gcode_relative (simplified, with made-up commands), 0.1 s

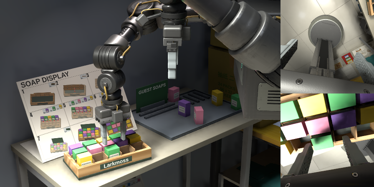R 522 -151 103, 0 1 -100, -81 -59 0, 58. L 313 51 428, 0 0 -100, 0 -100 0, 110. Base. Camera 259 1253 821, 11 -92 -36, -99 -11 -2

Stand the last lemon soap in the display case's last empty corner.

T1 G91 G1 X-14.3 Y-20.9 Z4.3 A0.2 B-0.3 C2.2 S58.3
